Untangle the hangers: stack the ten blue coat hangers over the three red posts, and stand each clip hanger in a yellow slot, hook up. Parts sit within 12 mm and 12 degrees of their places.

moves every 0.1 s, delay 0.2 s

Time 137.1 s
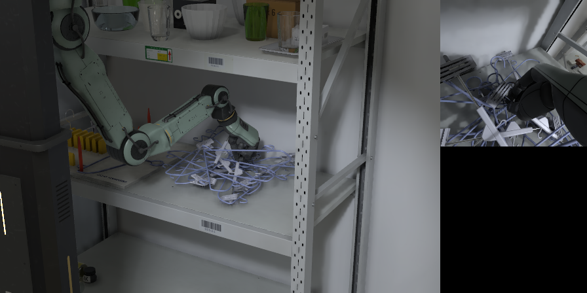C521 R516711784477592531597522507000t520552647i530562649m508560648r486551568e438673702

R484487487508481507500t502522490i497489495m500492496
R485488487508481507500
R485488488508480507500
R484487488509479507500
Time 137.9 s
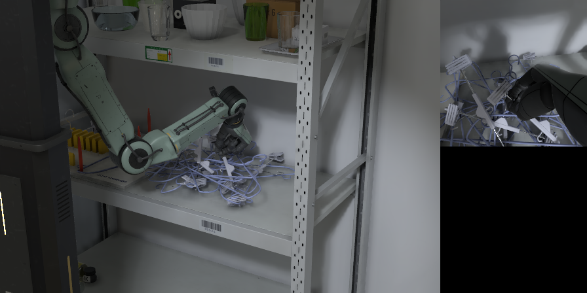C521 R500701773442577527570529565000t520552647i530563649m508560647r486551568e443674693

R483493490505484500500
R489494492503491500500
R497494495502497501500
R504495498502501503500
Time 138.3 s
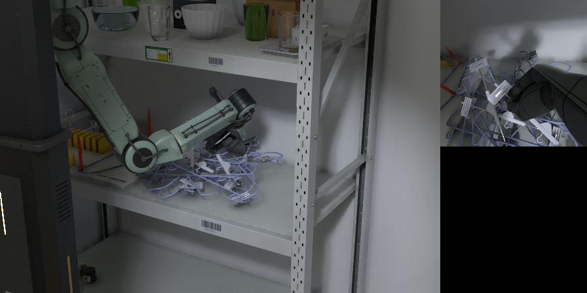C521 R493697768435574517550525583000t520552647i530563649m508560647r486551568e445674692

R508496500501503504500
R506497500
hold
hold
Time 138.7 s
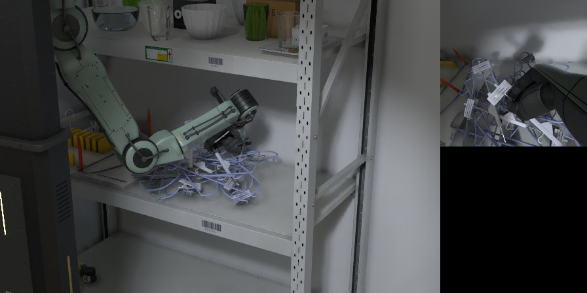C521 R494696768432571520551525582000t520553647i530563649m508560647r486551568e446673692

hold
hold
hold
R495499499500498497500
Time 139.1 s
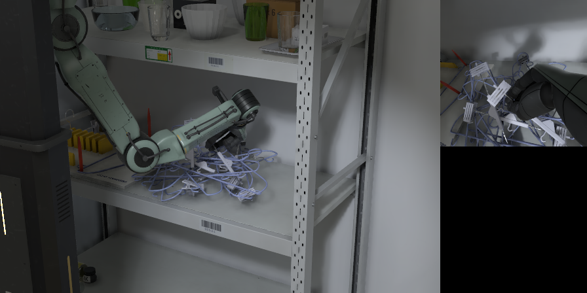C521 R495696768432571520551525582000t520553647i530563649m508560647r486551568e446673692

R491500499500496495500
R498501503500501498500
R510501507499507501500
R517503510496513500500
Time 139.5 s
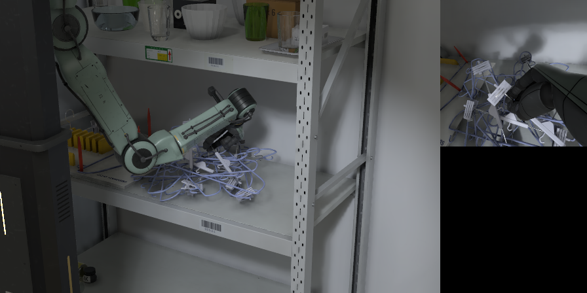C521 R493696768435573519551524583000t520553647i530563649m508560647r486551568e445674692

R518506511494518497500
R516509511493521495500
R515510511492522494500
R515510512492522493500
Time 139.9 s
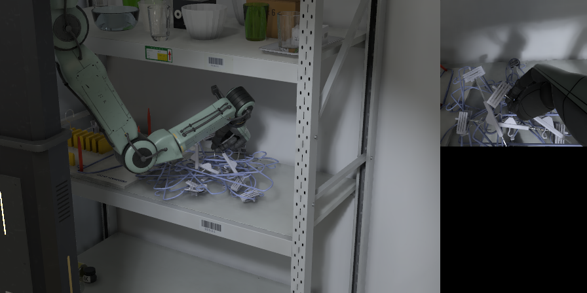C521 R501699773443577528570529565000t521553646i530562649m508560648r486551568e443674693

R516510512492521493500
R517511512492521493500
R517513513491521493500
R517516514491522492500
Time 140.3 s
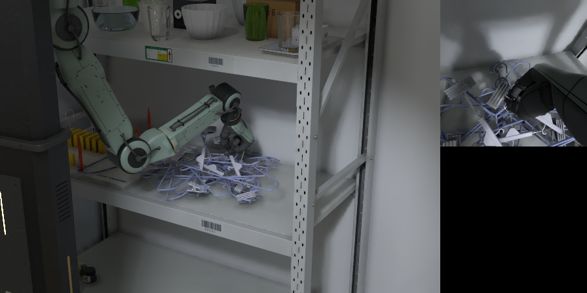C521 R509704779460585534589527536000t520553646i530562649m508560648r486551568e439675696

R518517514491522492500
R514516511493517494500
R507513505496508497500
R499501499501497502500
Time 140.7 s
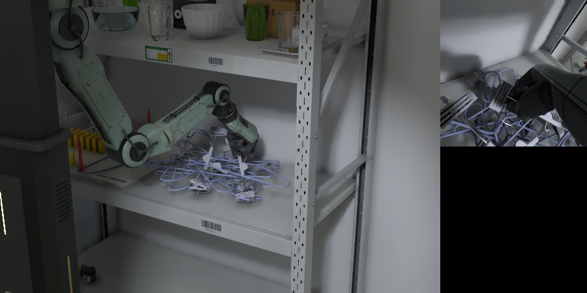C521 R517708784480592533598520505000t520552647i530559648m508558647r486551568e439673703

Ri498492497
hold
Rt503521490i498491496m498494496
Rm498494497
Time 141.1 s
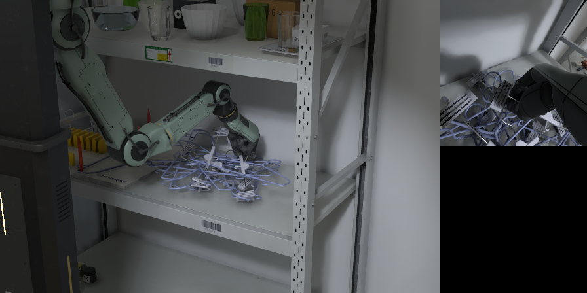C521 R517708784478591534597521507000t520552647i530561649m508559647r486551568e439673703

Rt503515493i499494497m499497498r500501498
R499502499500499501500t502506496i499498499m500501500r500501497
R499498497502498502500t500498500i500502501m501505503
R499494496505496505500t500495501i501503502m501506504r500501500
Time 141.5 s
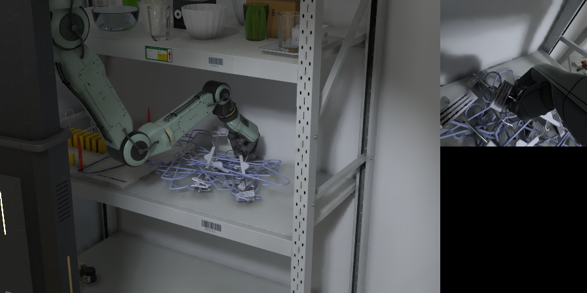C521 R517707784477591534597521508000t520553646i531562649m506559647r486552566e439673702

R499488494508493507500i501502501m500505503r500499503
R500482493511491509500t500498500m500503501r500498505
R500479492512491510500t501511496i498494497m500496497r500498505
R499479492512490510500t502521491i497489495m500490494
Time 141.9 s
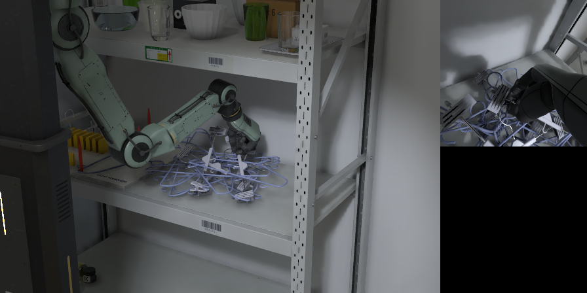C521 R516702782465584541594529520000t520548647i532564650m507564650r486551568e442673699

R499479492513490510500t502522491i497488495m500489494r500500499
R499479493513490511500m500491496r500501498
R499480493512490510500r500501497
R499481493512491510500t502518492i496490496
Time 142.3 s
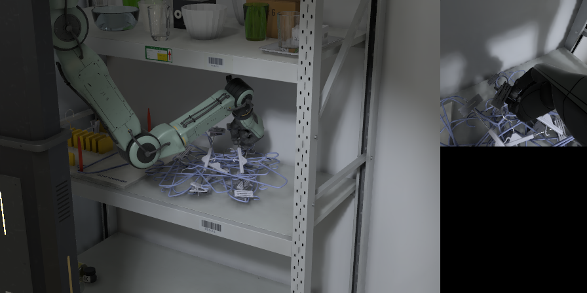C521 R514692780447569550584537539000t520555645i532562649m507560647r486551569e449671696

R499480493512491510500
R499480493512490510500t502519492i496489495m500491495
R499480494512490510500
R497484494511491508500
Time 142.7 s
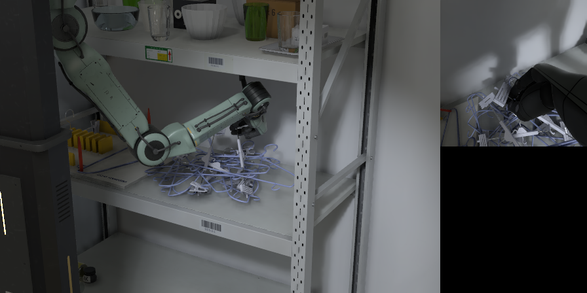C521 R513682777431550552571539558000t520555645i531563649m507560648r486551568e456668693

R492492494506492503500
R486501494502493499500
R483507494500494496500
R481511493499494494500
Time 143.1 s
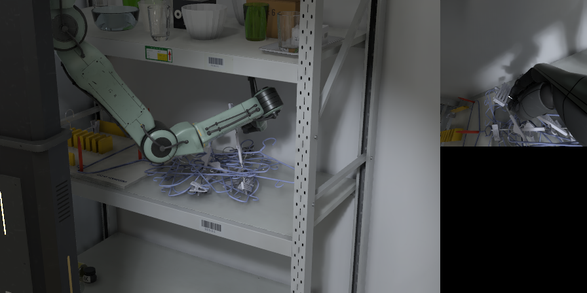C521 R509678774422541547561537570000t520555645i531563649m507560648r486551568e458666692

R482511493498494493500
R482511494498495494500
R482510494499495494500
R481511493498494494500
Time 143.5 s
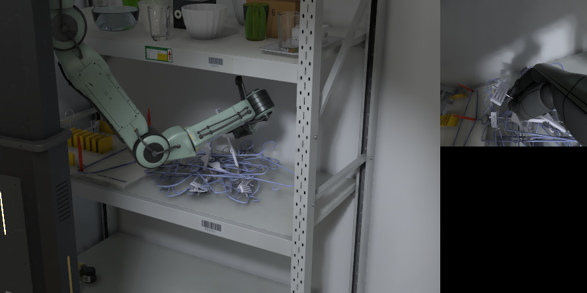C521 R501683771423550539559533574000t520555645i531563649m507560648r486551568e452670691

R480511493498494494500
R481511493499494493500t502514494i497490496m500493496r500501498
R482510494499494493500t501506497i498494498m500497498r500501497
R483509495498495495500t501499500i499498500m500501501
